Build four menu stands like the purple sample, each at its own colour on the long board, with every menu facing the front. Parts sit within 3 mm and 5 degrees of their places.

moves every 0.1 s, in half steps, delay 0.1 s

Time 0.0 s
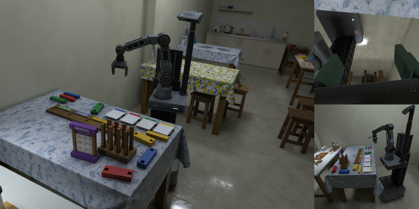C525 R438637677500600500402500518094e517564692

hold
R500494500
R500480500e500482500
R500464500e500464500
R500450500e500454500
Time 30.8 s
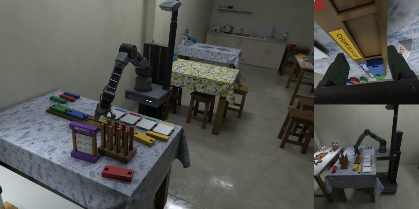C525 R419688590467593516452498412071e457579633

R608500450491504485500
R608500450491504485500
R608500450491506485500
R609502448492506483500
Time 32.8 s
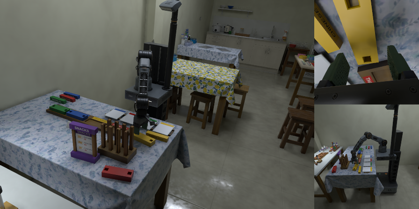C525 R489690559500600500443500418071e487585623

R508560501498500499500
R503552503
R499538502498500499460
R500522500498500499460
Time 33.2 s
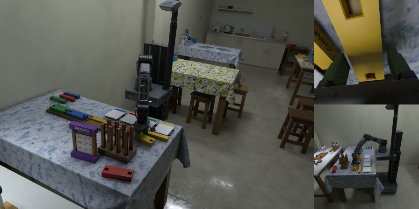C525 R491701559501600500443500418071e488592619

R500512500500500500460
R500502500500498500460
R500500500500498500460
R500500500500500500490
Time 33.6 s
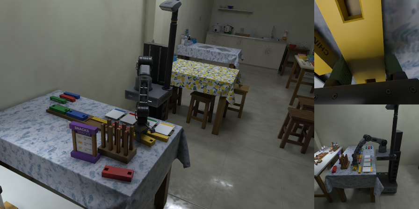C525 R491704559501600499444500417055e488594618

R500500500500500500490
R500500500500500500490
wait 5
R500484500
R498466499
R493440501
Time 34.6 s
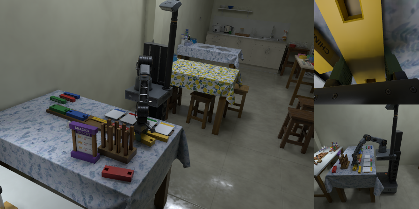C525 R491702559501600499444500417055e488593619

R481428509500498500500
R457426519500496500500
R434436528500496500500
R415456536503496499500
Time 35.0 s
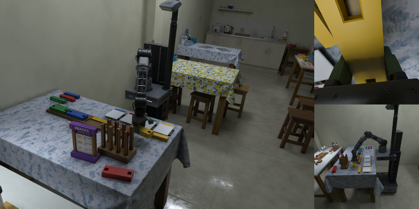C525 R485688562500600499445499416055e485583624

R402472541502496501500
R399488544500494500500
R396498545500494500500
R394506546500496500500
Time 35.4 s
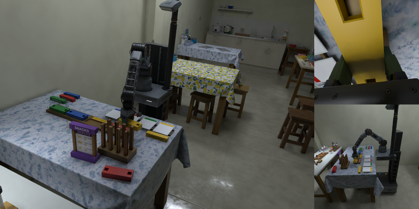C525 R462683571501600499449500414055e473575631

R396510545500496500500
R398514546502496501500
R397516543501496503500
R399520544499494502500
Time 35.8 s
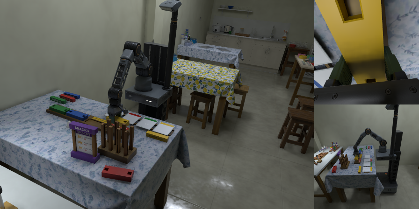C525 R443685580501600500451500413055e464574634

R399522544500494500500
R399524544500496500500
R400526542500496500500
R404526542500496500500
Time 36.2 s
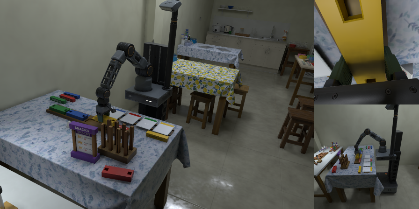C525 R421690589501600500454500411055e453577637

R415524538499496502500
R436518527
R460510518502498501500
R482504507
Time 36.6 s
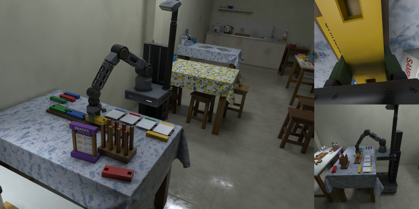C525 R405695596500600499457500410055e442583640

hold
hold
hold
hold
R503506499497500501500
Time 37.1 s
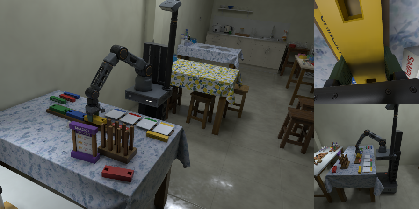C525 R404695596500600500457500410055e441584640

R503512499
R502516501
R500516500
R500516500
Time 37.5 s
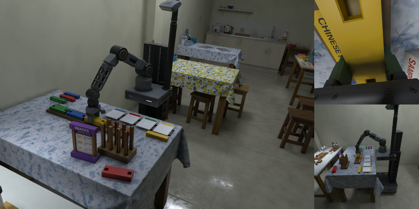C525 R404698596500600499457499410055e441585639

R500514500
R500508500
hold
R500502500
hold
R500502500500500500512
hold
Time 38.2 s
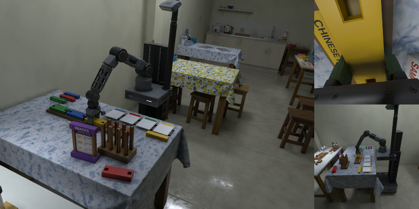C525 R404700596500600499457499410055e440587638

R500500500
hold
hold
hold
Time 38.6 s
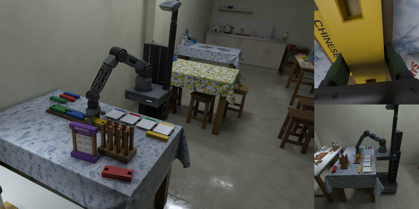C525 R404700596500600499457499410067e440587638

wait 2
R500484500
R500466500500498500467
R501446498499494502500
R503434497498488504500
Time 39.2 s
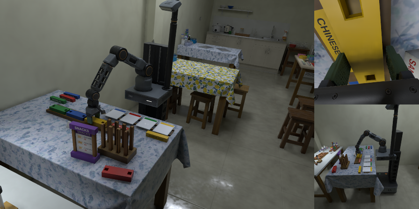C525 R404697596500600499457499410067e441584639

R507420490498476506500
R512410481497466507500
R521412470498462510500
R531420459498464510500
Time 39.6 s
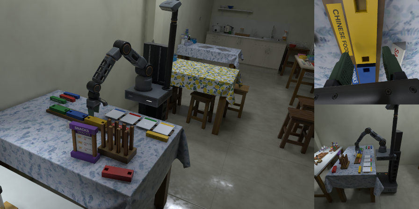C525 R406681594496600497473496404050e447574644

R539430449498464510500
R542436442496462509500
R548444438496462509500
R551450430496462509500
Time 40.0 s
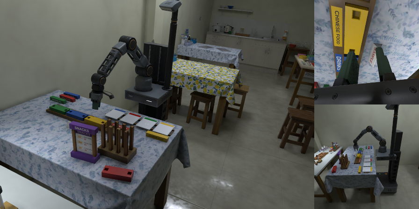C525 R413665584490599493500493400034e456567646

R554460429496464509500
R555466428496464509500
R557470427496462509500
R558472425496462509500
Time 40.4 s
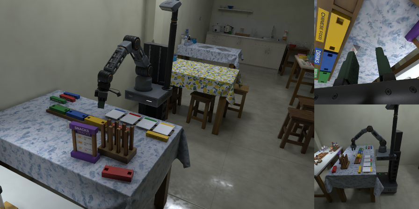C525 R424656570485598487527491404034e463566643

R558476425496464509500
R559478423496462509500
R561482424496462509500
R561484424496464509500
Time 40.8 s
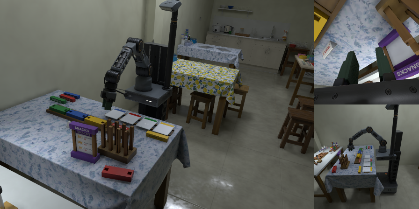C525 R437651554483597480553492415034e468569637

R561484424496462509500
R561486424496462509500
R559490423496464509500
R560498425496464509500
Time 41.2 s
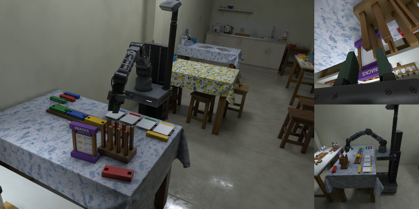C525 R450647538483595473574495433034e473576630

R556508430496466509500
R547516440497470507500
R530522460498478506500
R514522482498486504500
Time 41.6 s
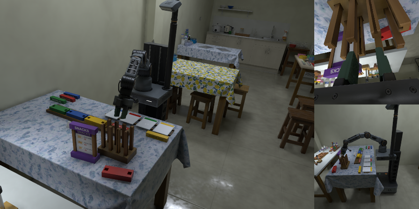C525 R461648523484593468588499453034e478587622

R504514495497492501500
hold
hold
hold
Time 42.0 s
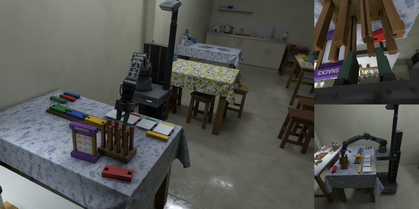C525 R463652521485593465591500460034e478589621

R511510509
R522522516
R519540512501498498500
R507556505
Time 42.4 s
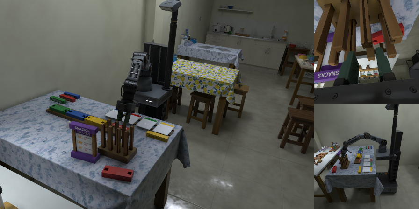C525 R465654522485593465591500459034e479588621

R499558502500500500500
R500542500500500500466
R502524501
R500512500500500500500
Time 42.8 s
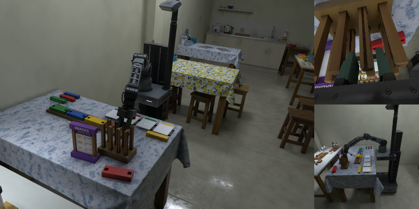C525 R466664523486593466592499460034e479591620

hold
R500500500
hold
hold
